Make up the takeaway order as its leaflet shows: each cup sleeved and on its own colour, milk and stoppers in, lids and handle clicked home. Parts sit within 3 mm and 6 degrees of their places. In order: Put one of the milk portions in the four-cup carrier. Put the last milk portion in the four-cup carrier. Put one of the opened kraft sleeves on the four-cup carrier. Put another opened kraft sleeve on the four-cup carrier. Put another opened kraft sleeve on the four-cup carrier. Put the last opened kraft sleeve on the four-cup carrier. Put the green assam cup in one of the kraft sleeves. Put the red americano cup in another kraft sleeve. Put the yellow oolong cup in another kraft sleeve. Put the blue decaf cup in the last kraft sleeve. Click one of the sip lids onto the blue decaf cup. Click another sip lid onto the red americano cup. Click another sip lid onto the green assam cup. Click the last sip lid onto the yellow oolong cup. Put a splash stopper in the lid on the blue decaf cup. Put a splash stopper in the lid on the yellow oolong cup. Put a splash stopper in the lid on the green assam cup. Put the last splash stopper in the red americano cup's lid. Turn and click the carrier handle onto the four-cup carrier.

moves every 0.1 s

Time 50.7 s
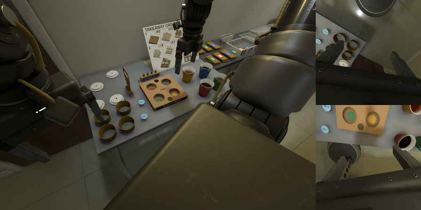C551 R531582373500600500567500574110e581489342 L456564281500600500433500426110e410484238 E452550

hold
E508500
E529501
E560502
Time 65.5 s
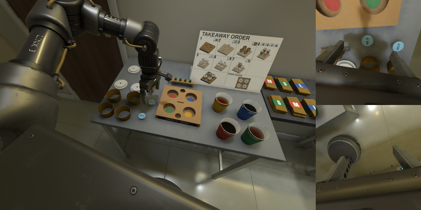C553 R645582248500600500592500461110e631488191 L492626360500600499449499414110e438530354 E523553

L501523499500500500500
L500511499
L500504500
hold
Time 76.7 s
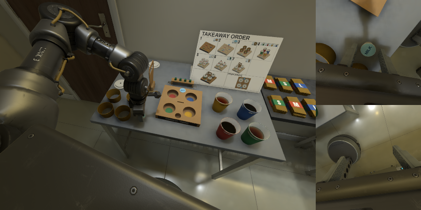C553 R645581248500600500592500461110e631488191 L480639339500600500500500400044e429541355 E523553

hold
hold
hold
L500498500
L502489500
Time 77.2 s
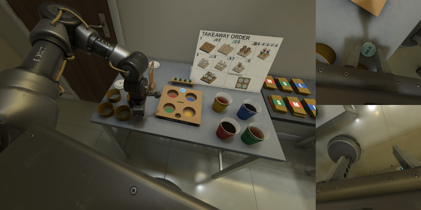C553 R645581248500600500592500461110e631488191 L480639339500600500500500400034e429540355 E523553

L507478500
L519470499
L532469499
L545476499
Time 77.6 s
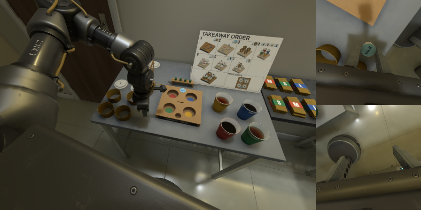C553 R645581248500600500592500461110e631488191 L488628339500600500500500400034e436532355 E523553

L551487499e550488498
L555494498e554493496
L554498498e552498494
L551501498
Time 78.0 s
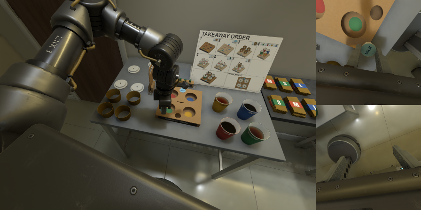C553 R645582248500600500592500461110e631488191 L510624338499600500500500400034e457529353 E523553

L544503499
L533506499
L522506500
L510504500
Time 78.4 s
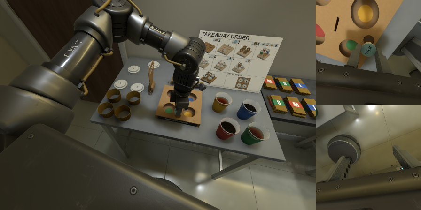C553 R645582248500600500592500461110e631488191 L525626337499600500500500400034e471532350 E523553

hold
hold
L500500500
L500501500
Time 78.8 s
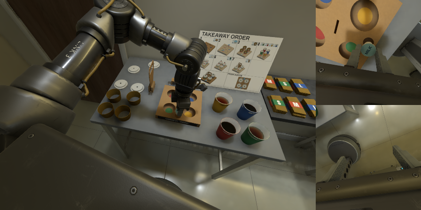C553 R645582248500600500592500461110e631488191 L526627337500600500500500400034e472532350 E523553

L500507500
L500514500
L500518500
L499517500
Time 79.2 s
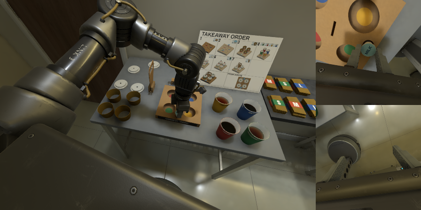C553 R645582248500600500592500461110e631488191 L526632337500600500500500400034e473536350 E523553

L499513500
L500509500
hold
hold
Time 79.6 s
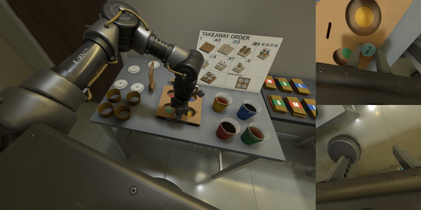C553 R645582248500600500592500461110e631488191 L526636337500600500500500400034e473539350 E523553

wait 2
L499500500500500500540
L499500500500500500540
L500500500500500500540
L500500500500500500540
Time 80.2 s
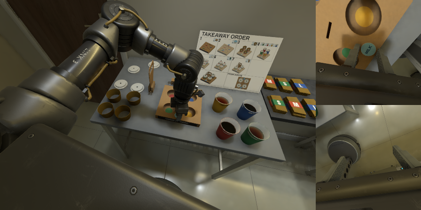C553 R645582248500600500592500461110e631488191 L526636337500600500500500400048e473539350 E523553

L500500500500501500540
L500500500500501500538
L500500500500500500500
hold
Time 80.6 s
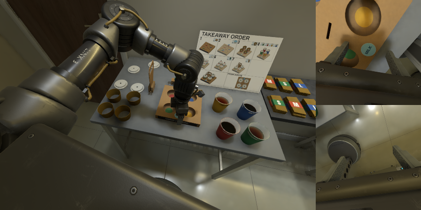C553 R645582248500600500592500461110e631488191 L526636337500600500499500400096e473539350 E523553

hold
hold
L499498500
L495490502500498500500
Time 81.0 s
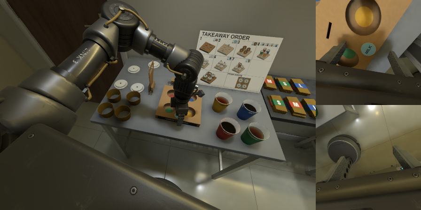C553 R645582248500600500592500461110e631488191 L526635337500600500499500400100e473539350 E523553

L489482506500496500500
L478479512500492500500
L466480516500487500500
L458484520500484500500
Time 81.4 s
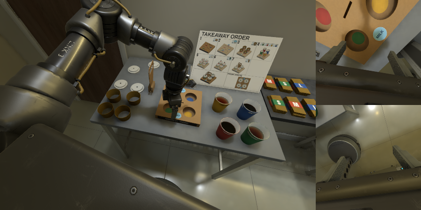C553 R645582248500600500592500461110e631488191 L515627343500600500514500401100e462533353 E523553

L455489523500483500500e454490505
L454491524500483500500
L454492523500483500500
L453493523499482501500
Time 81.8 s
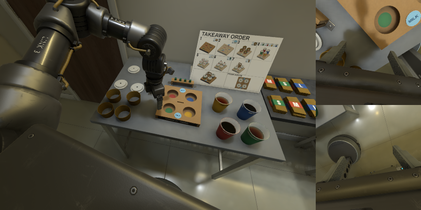C553 R645582248500600500592500461110e631488191 L495623353500600500539500408100e441530354 E523553

L454493523499482501500
L453495524500482500500
L454498523501483500500
L459503520500485500500e465501492
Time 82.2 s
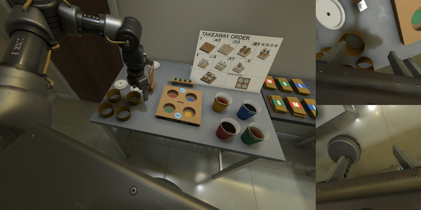C553 R645582248500600500592500461110e631488191 L476621363500600500561500421100e422531352 E523553

L465509517500487501500e473504494
L476513512500491501500
L487514507500495500500
L495509503500498500500
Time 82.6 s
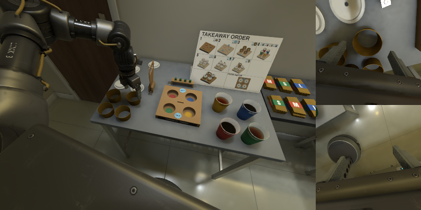C553 R645582248500600500592500461110e631488191 L467627367500600499570499429100e414534351 E523553

L498503501
hold
hold
hold
hold
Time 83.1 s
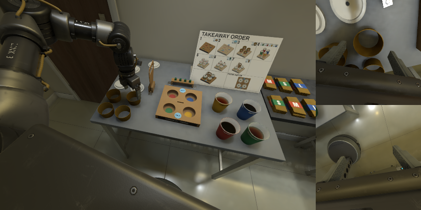C553 R645582248500600500592500461110e631488191 L467627367500600500570500429100e413534351 E523553

L501511501
L501522501
L500524500
L500520500
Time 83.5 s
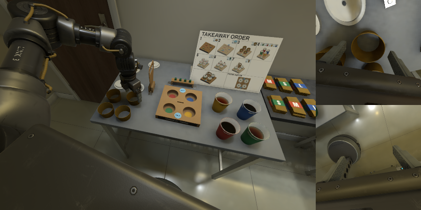C553 R645582248500600500592500461110e631488191 L467634368500600499570500429100e415539352 E523553

L500514500501500500500
L500509500
hold
L500501500
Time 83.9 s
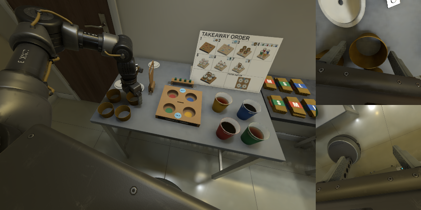C553 R645582248500600500592500461110e631488191 L467638368500600500570500429100e415541352 E523553

hold
hold
L500500500500500500477
hold
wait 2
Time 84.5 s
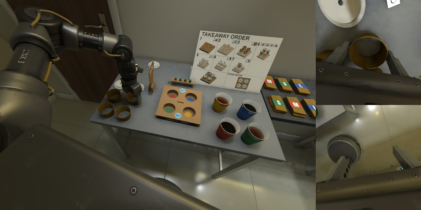C553 R645582248500600500592500461110e631488191 L467638368500600500570500429081e415542352 E523553

hold
hold
L500494499
L500483499
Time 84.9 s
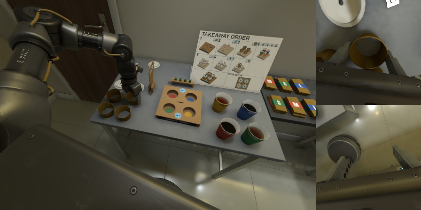C553 R645582248500600500592500461110e631488191 L467637367499600500570501429079e415541352 E523553

L503471499
L508461497e503476497
L519464492e512474499
L535478486
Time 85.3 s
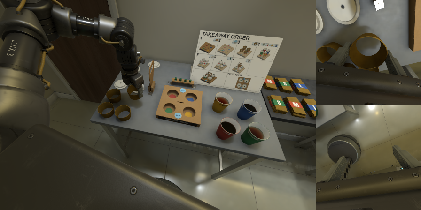C553 R645581248500600500592500461110e631488191 L473622365500600501570501429079e417532351 E523553

L546491484
L551497486e548492507
L552500489e552489504
L553501491e552494502
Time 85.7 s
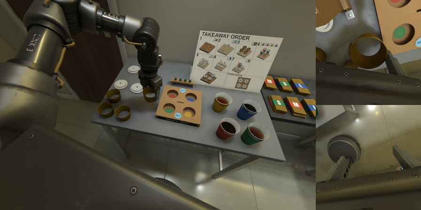C553 R645582248500600500592500461110e631488191 L494621359499600500570501429079e436528354 E523553

L553501494e551500500
L554501498e552502497
L553501502
L552501506
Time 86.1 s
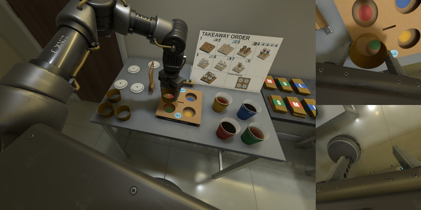C553 R645582248500600500592500461110e631488191 L517622359499600500570501429079e459528352 E523553

L552501510
L551501513
L548503515
L543505516
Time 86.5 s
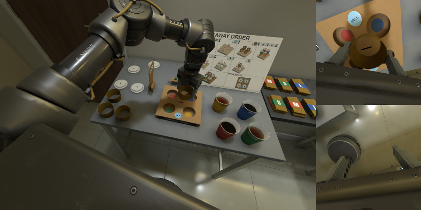C553 R645582248500600500592500461110e631488191 L539623365499600500570500429079e482532346 E523553

L533508514
L523508511
L513506507
L504503503
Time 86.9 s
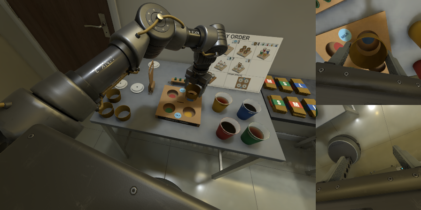C553 R645582248500600500592500461110e631488191 L548625368499600500570500429079e496538339 E523553

hold
L499500501
hold
hold
L500507501
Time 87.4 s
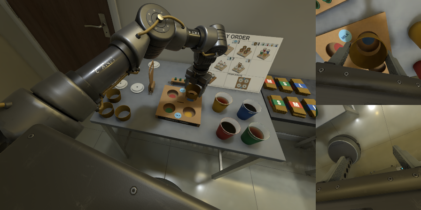C553 R645582248500600500592500461110e631488191 L548626368500600500570501429079e496538339 E523553

L499514501
L499514500
L500509500
L500504500
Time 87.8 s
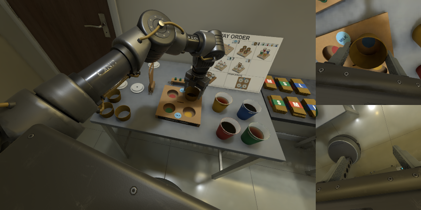C553 R645582248500600500592500461110e631488191 L548631369499600500570501429080e497541339 E523553

hold
hold
hold
L500501500500500500521
hold
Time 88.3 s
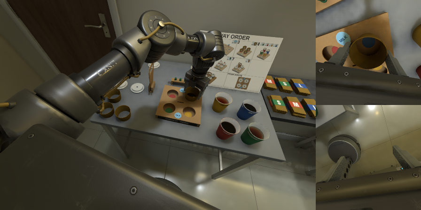C553 R645582248500600500592500461110e631488191 L548631369500600500570501429079e497541339 E523553

hold
hold
hold
L500500499
L500494499
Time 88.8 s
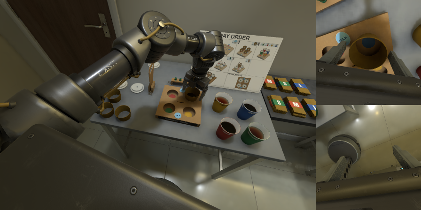C553 R645582248500600500592500461110e631488191 L548631369500600501570501429100e497542339 E523553

L499483500
L492472498
L480467494
L466470490
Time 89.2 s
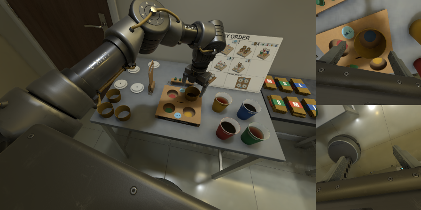C553 R645582248500600500592500461110e631488191 L544621367500600501570501429100e490533341 E523553

L454478489
L448486489e443477518
L445489489e443480514
L445489489e443483510
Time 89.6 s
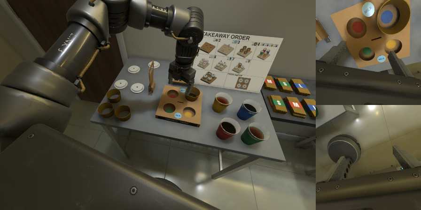C553 R645582248500600500592500461110e631488191 L524614363500600501570501429100e467524349 E523553

L445489492e444487507
L444492495e445491504
L444496497e446495502
L444502499e446500500
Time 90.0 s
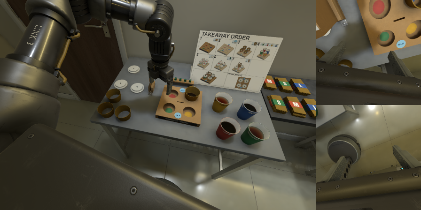C553 R645582248500600500592500461110e631488191 L500610361500600501570501429100e443519351 E523553

L445508501e448504498
L445512503e449507496
L445513505
L446513507
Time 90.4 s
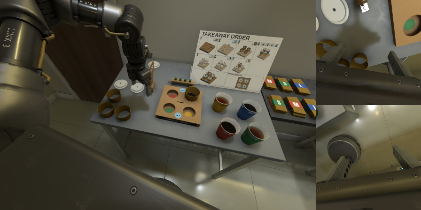C553 R645582248500600500592500461110e631488191 L477614362500600501570500429100e421522350 E523553

L446514509
L447513511
L448513513
L451513514
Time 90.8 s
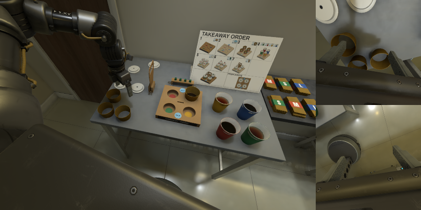C553 R645582248500600500592500461110e631488191 L454620367500600500570500429100e402528345 E523553

L456515513
L466515511
L476513508
L487509505
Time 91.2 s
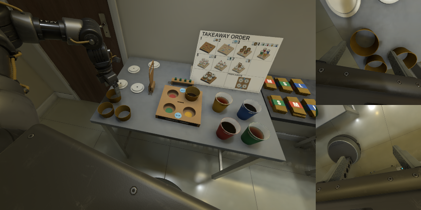C553 R645581248500600500592500461110e631488191 L439626371500600500570500429100e392534340 E523553

L495504502
hold
hold
hold
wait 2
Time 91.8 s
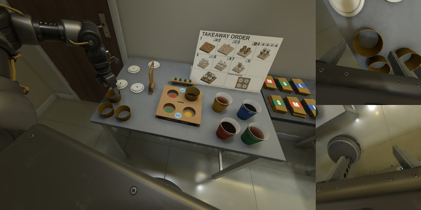C553 R645582248500600500592500461110e631488191 L438627372500600500570501429100e392534340 E523553

L501499500
hold
hold
hold
L500511500
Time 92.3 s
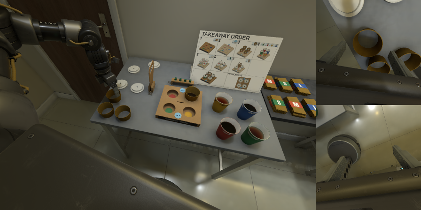C553 R645582248500600500592500461110e631488191 L438627372500600500570501429100e392534340 E523553

L500522501
L499525501
L499520501
L500514500
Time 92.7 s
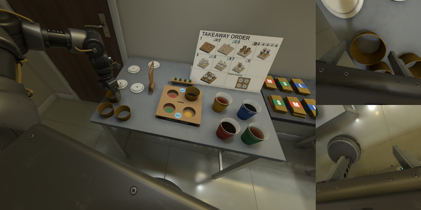C553 R645582248500600500592500461110e631488191 L438636372499600500570500429100e393539342 E523553

L500508499
L500503499
L500501500
hold
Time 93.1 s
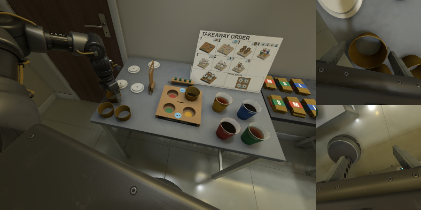C553 R645582248500600500592500461110e631488191 L438638372500600500570501429100e393540342 E523553

hold
L500500499500500500477
hold
hold
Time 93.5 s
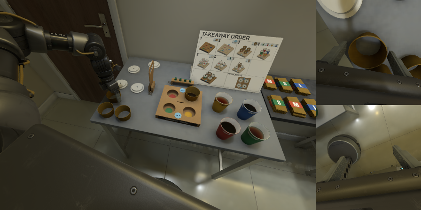C553 R645582248500600500592500461110e631488191 L438638372500600500570501429089e393540342 E523553

hold
hold
hold
L500498500
L500488500
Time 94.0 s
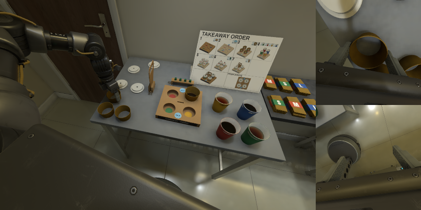C553 R645582248500600500592500461110e631488191 L438638372500600500570501429079e393540342 E523553

L501477500
L505464497
L510459491499501500500
L523467481499502500500
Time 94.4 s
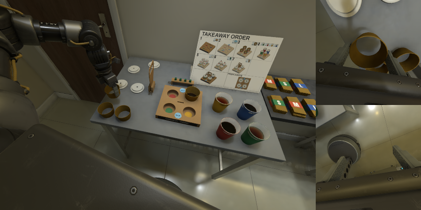C553 R645582248500600500592500461110e631488191 L440625371500600500570500428079e392534340 E523553

L535481471500503500500
L543490469500504500500
L546494471499504500500e533489515
L549496475499504500500e541489517
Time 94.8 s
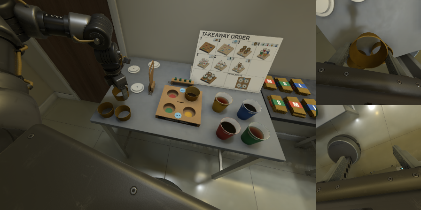C553 R645582248500600500592500461110e631488191 L457619358500600500566500425079e402529345 E523553

L551495479500504500500e546491517
L553495486500505500500e550491515
L554495493499505499500e552492512
L555495501499505499500
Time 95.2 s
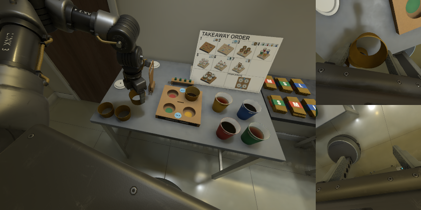C553 R645582248500600500592500461110e631488191 L479617352500600500561500421079e423525351 E523553

L554494508500505500500
L552495516500505500500
L550495522500504499500
L547496527500504499500
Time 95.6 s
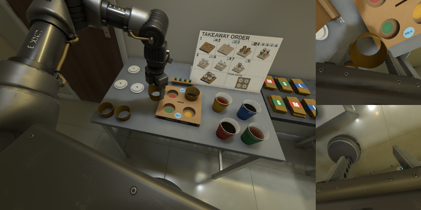C553 R645582248500600500592500461110e631488191 L501615358500600500555500417079e444524353 E523553

L544497531501504500500
L538500532501504500500
L532502530
L523505524501502499500
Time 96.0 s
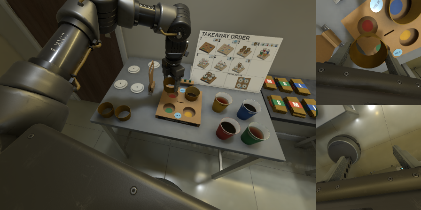C553 R645582248500600500592500461110e631488191 L519614371499600500551500414079e464526351 E523553

L514506517
L506504509
hold
L499500501500500500500
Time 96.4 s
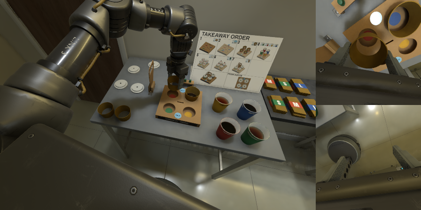C553 R645582248500600500592500461110e631488191 L523616375500600500550500413079e469528350 E523553

hold
hold
L499518500
L498534500
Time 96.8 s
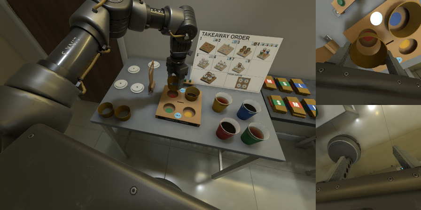C553 R645582248500600500592500461110e631488191 L523618375500600500550500413079e469530350 E523553

L498535500
L500523500
L500514499
L500508499
